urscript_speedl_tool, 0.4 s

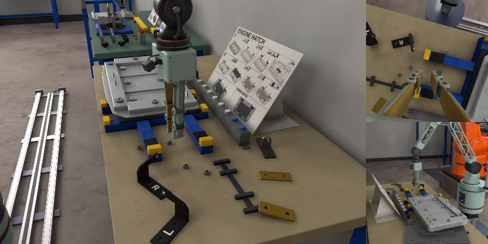R -24 465 813, 1 100 0, -39 1 92, 28. Camera 558, 0 48 88, 100 0 0

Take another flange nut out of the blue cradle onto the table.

speedl(in_tool([-0.011, 0.118, 0.090, 0.00, 0.00, -0.29]), a=5)
rq_move(214)
